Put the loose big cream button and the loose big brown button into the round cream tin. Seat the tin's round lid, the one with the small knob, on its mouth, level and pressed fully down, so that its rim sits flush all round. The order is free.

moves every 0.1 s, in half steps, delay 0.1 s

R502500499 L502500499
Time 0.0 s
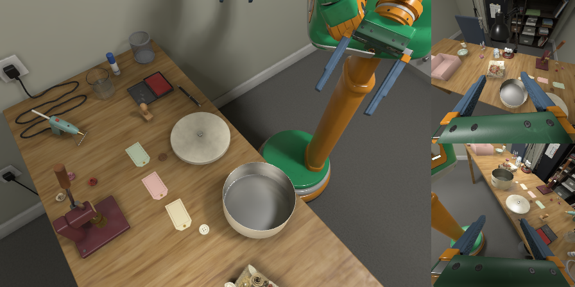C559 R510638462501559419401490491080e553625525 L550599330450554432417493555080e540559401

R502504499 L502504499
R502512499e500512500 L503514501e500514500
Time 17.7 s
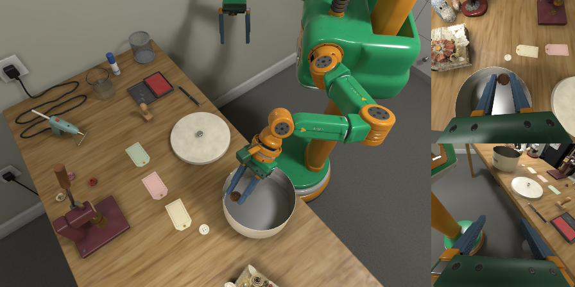C559 R510678462501559419401490491080e553665525 L506679315460582460429499570028e582634342

L518502481
L507500495
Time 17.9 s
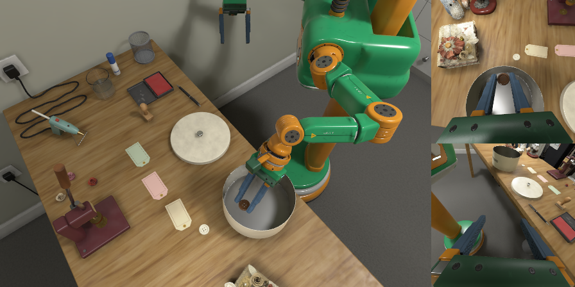C559 R510678462501559419401490491080e553665525 L511679310461582459427500569028e585633342

hold
hold
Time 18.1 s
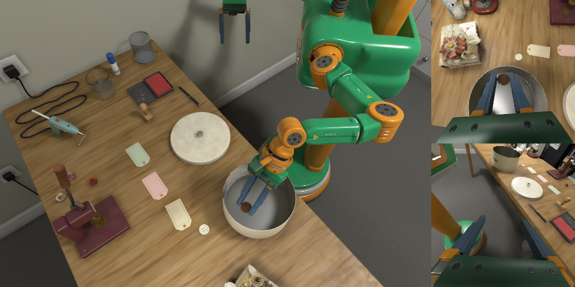C559 R510678462501559419401490491080e553665525 L511680310461582458427500568028e585633343

L500522500
L497548499
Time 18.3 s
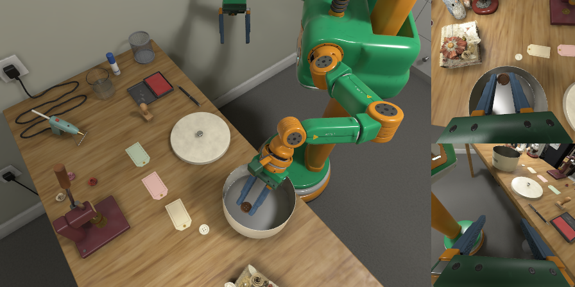C559 R510678462501559419401490491080e553665525 L511680309461582458427500568028e585633343

L496570502
L496582502
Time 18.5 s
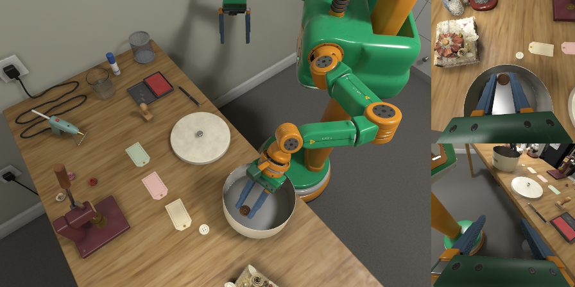C559 R510678462501559419401490491080e553665525 L510687309461582458427500568028e585634342

L499576503
L501562502
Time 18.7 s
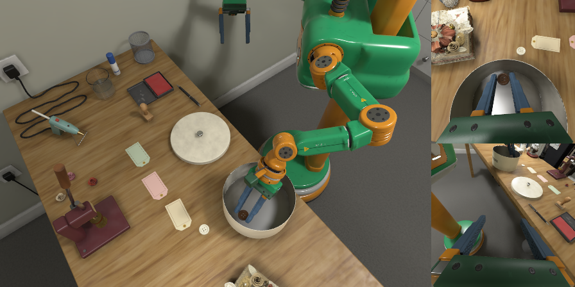C559 R510678462501559419401490491080e553665525 L510696309461582458427500568028e583635342

L503542503
L503526503501500502516
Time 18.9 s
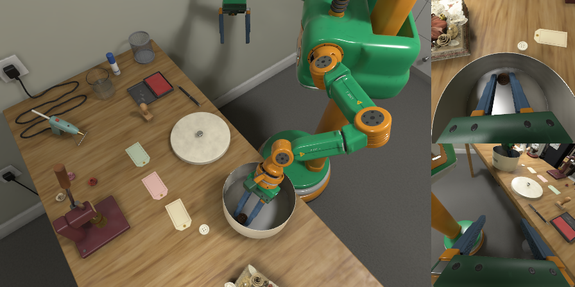C559 R510678462501559419401490491080e553665525 L510703309461582458427500568028e581636341

hold
L501502502
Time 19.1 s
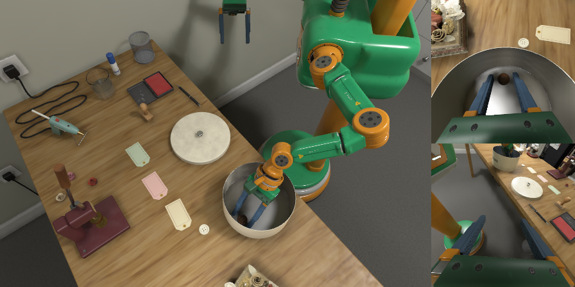C559 R510678462501559419401490491080e553665525 L510705309461582458427500568044e581636341

hold
hold
L503498501
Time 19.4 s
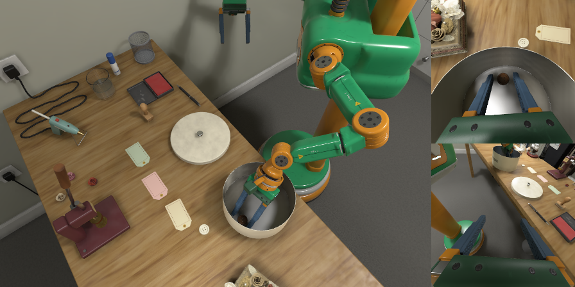C559 R510678462501559419401490491080e553665525 L510705309461582458427500568044e581636341

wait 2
L503470501e507502501
L502440499e515496504
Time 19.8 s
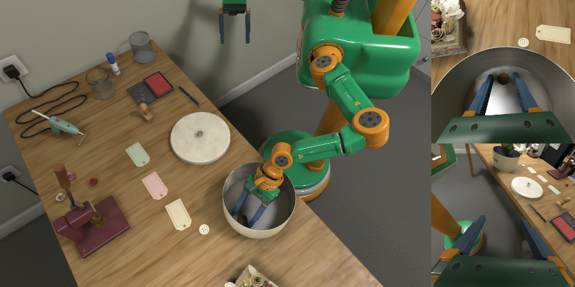C559 R510678462501559419401490491080e553665525 L510705309461582458427500568044e581636341

L502418499498496501500e513490505
L502408499497490499500
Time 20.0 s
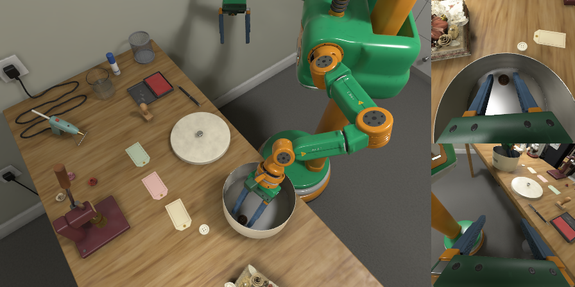C559 R510678462501559419401490491080e553665525 L510701309461582458427500568044e583636341

L497416497496480502500
L490432493495468502500
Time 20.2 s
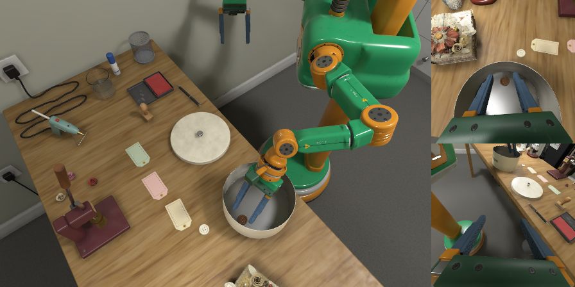C559 R510678462501559419401490491080e553665525 L510689309462582456425500566044e583634342

L480446489493464503500
L469460490491464504500
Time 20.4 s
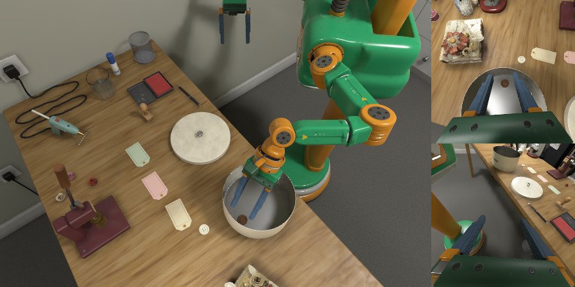C559 R510678462501559419401490491080e553665525 L509683309465581453420501560044e580634341

L462476488491464504500
L458488488493464503500
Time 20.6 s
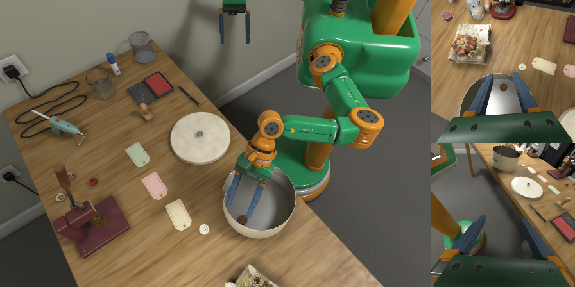C559 R510678462501559419401490491080e553665525 L507678307472580447413501548044e573635340

L458500490493462503500
L459508492491462504500
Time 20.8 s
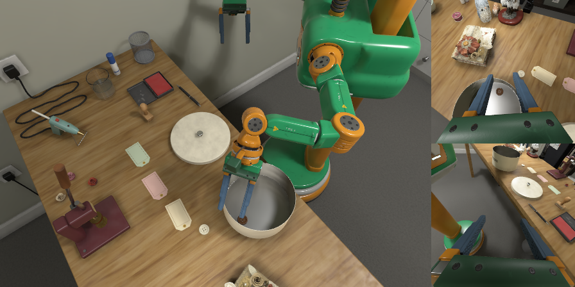C559 R510678462501559419401490491080e553665525 L501676306481578441406502533044e563640339

L459514492492464506500
L457518493492464506500
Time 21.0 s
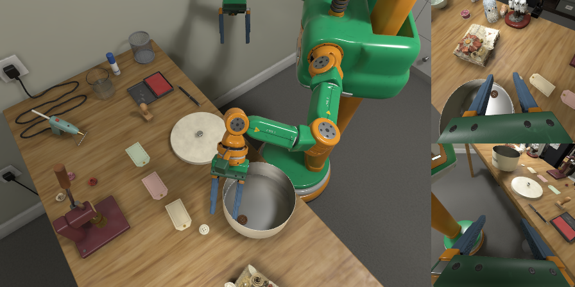C559 R510678462501559419401490491080e553665525 L496677304489577437402502519044e552646341

L456528493491464504500
L456538495490466502500
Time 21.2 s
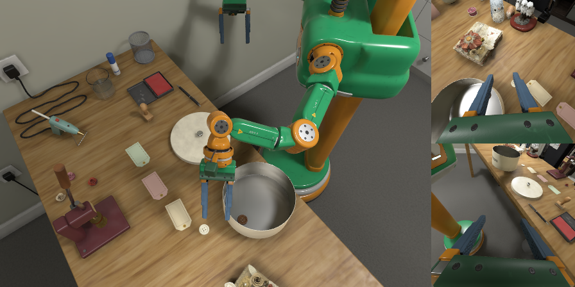C559 R510678462501559419401490491080e553665525 L492679303497575434400501506044e542650346

L468546497492480501500
L478546499495494502500
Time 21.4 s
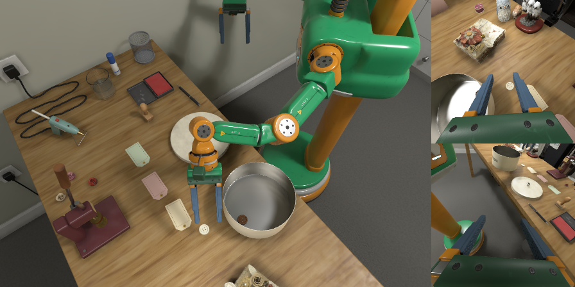C559 R510678462501559419401490491080e553665525 L487684302506574433400501492044e532652353

L491530500
hold
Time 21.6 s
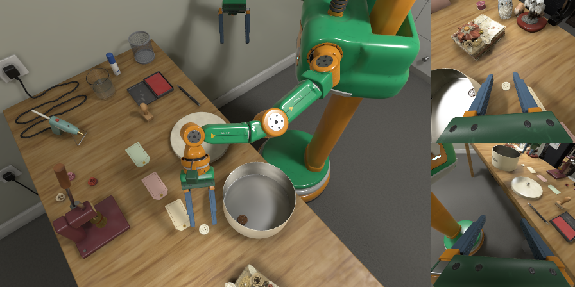C559 R510678462501559419401490491080e553665525 L484689302508572431401501489044e529652357

hold
L501498502500500500500
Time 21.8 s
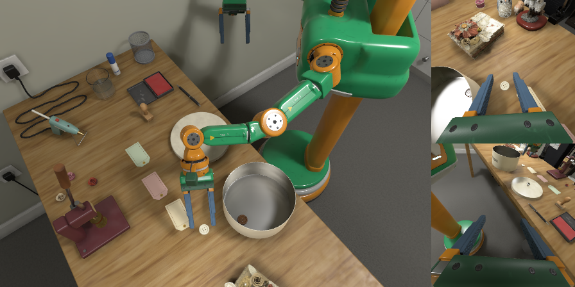C559 R510678462501559419401490491080e553665525 L484690302508572431401500489044e528653357

hold
hold
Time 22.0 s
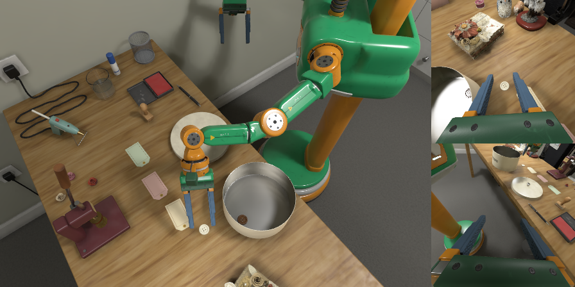C559 R510678462501559419401490491080e553665525 L484690302508572431401500489044e528653357

L503528503
L502556505
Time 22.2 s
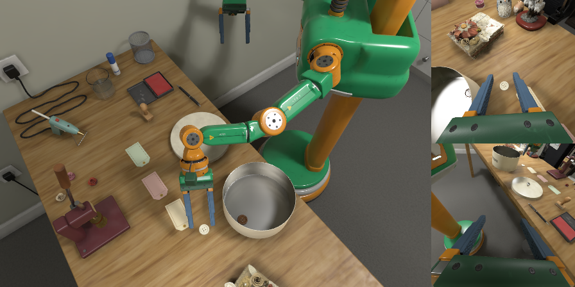C559 R510678462501559419401490491080e553665525 L484690302508572431401500489044e528653358

L501566506
L501562506
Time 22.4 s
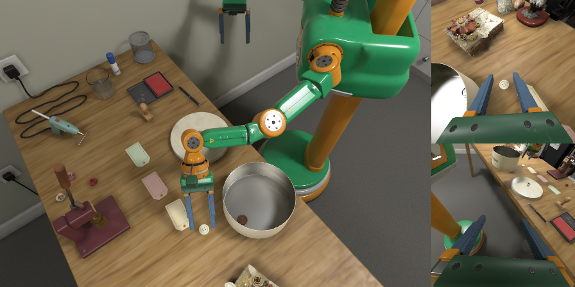C559 R510678462501559419401490491080e553665525 L484697302508572431401500489044e528656358

L502544505
L503526503
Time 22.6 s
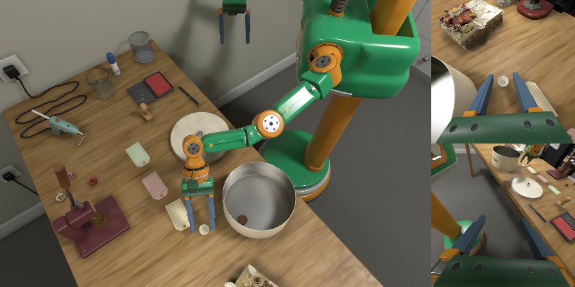C559 R510678462501559419401490491080e553665525 L484704303508572431401501489044e528658359

hold
hold
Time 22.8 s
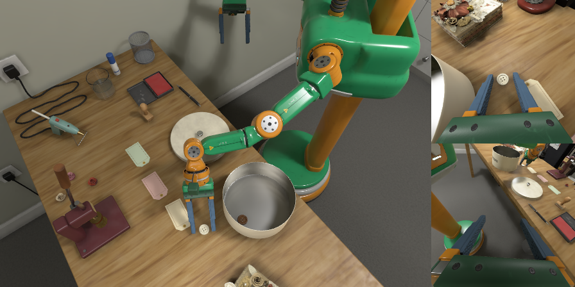C559 R510678462501559419401490491080e553665525 L484707303508572431401500489044e528659360

L501504502
hold
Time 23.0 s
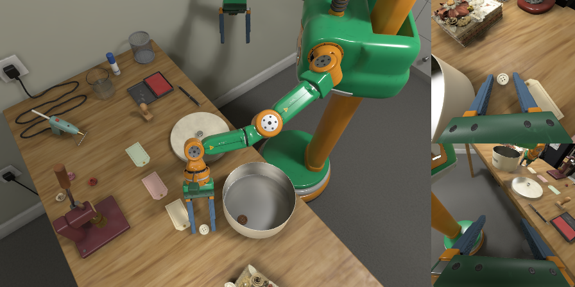C559 R510678462501559419401490491080e553665525 L484707303508572431401500489044e527659360

hold
L503504501503500501479
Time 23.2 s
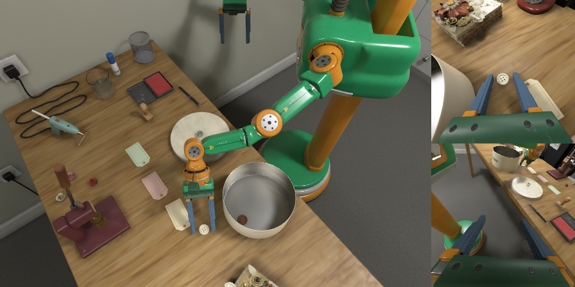C559 R510678462501559419401490491080e553665525 L484707303508571431401500489044e527659361

hold
hold
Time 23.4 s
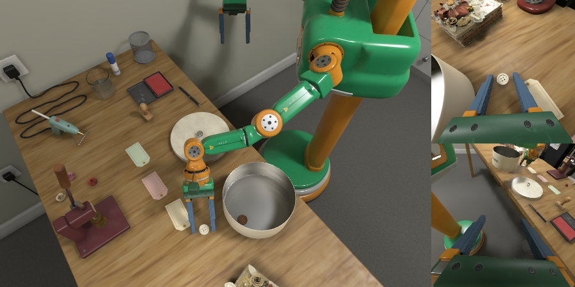C559 R510678462501559419401490491080e553665525 L484707303508572431401500489040e527659360

hold
L500500500
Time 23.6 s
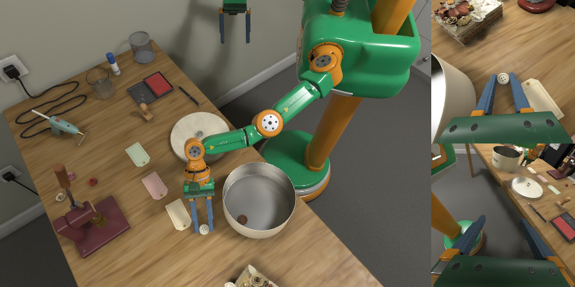C559 R510678462501559419401490491080e553665525 L484707303508572431401500489028e527659360

L500476500500500500493
L502446499500502500504
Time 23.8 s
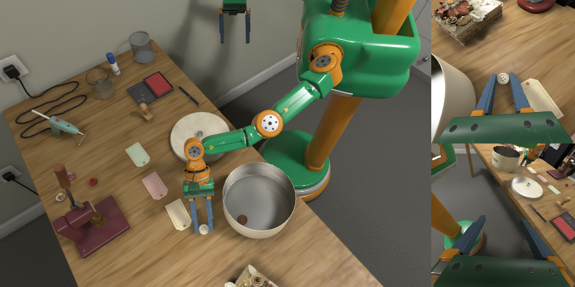C559 R510678462501559419401490491080e553665525 L484706303508572431401500489028e528659360

L503422501503516501500
L506414504504528498500
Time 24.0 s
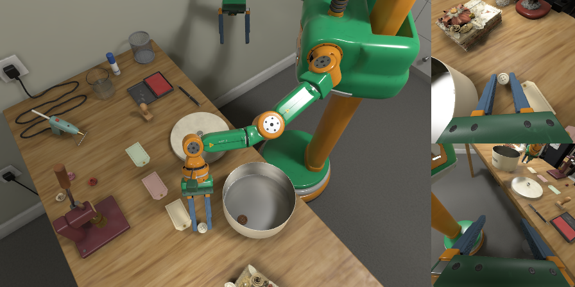C559 R509678462501559419401490491080e553665525 L483699303506573432400500491028e528658358

L516422506505534498500
L528436509505536498500
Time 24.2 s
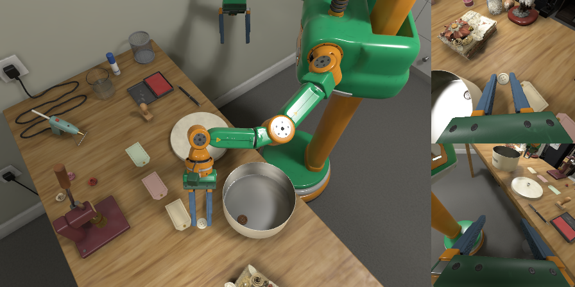C559 R510678462501559419401490491080e553665525 L483692303500574432400500500028e533655353

L539452513505536498500
L547464516507536495500
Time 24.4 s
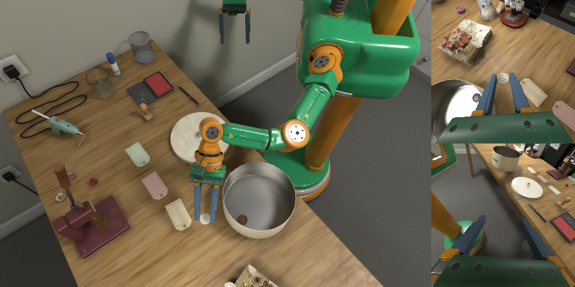C559 R510678462501559419401490491080e553665525 L486684304489575435402500518028e541653347

L552472519507536495500
L555480521507536495500e595422478
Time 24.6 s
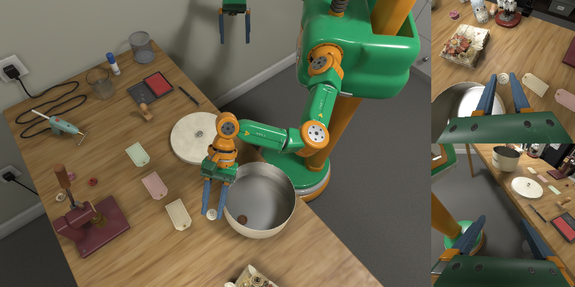C559 R510678462501559419401490491080e553665525 L491680306481576438405501531028e550648342

L560488526508536494500e598426494
L564494526511536495500e599440506
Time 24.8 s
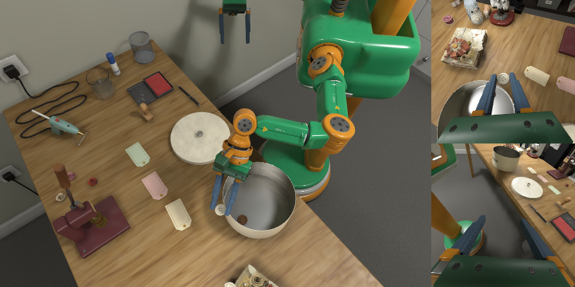C559 R510678462501559419401490491080e553665525 L497678308473577443410502544028e561639339

L571498527511536495500
L574500528508534494500
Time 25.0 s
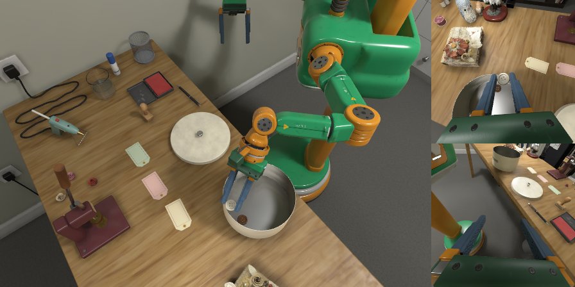C559 R510678462501559419401490491080e553665525 L503677311467579449417501556028e572632340

L569506526507526495500
L558512522505516498500
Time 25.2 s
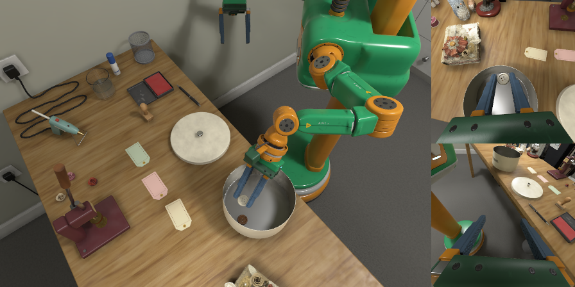C559 R510678462501559419401490491080e553665525 L511677314462581455424501565028e583629343

L534508513
L513504505
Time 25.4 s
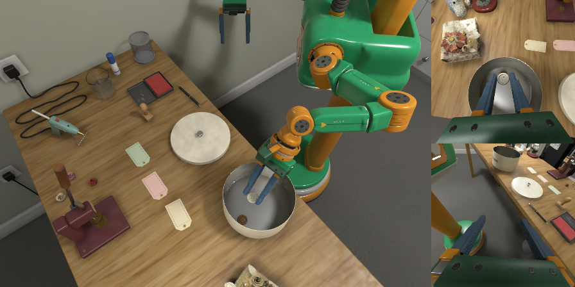C559 R510678462501559419401490491080e553665525 L516679316460581458427499569028e591628346

L503502501501500497500
L503500501
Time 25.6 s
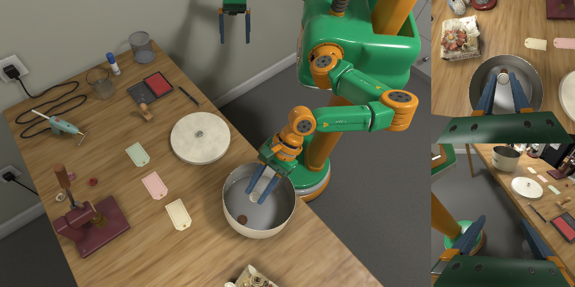C559 R510678462501559419401490491080e553665525 L517679317460582459427500569028e592628347

hold
hold
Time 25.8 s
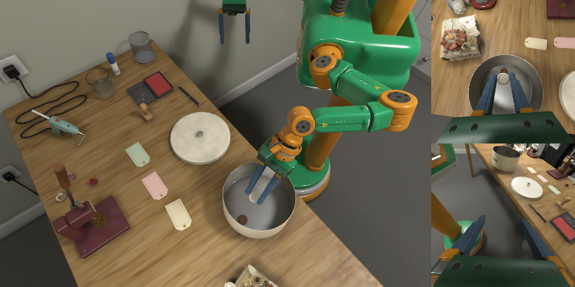C559 R510678462501559419401490491080e553665525 L517679316461582459428500569028e591628347

hold
L503522501
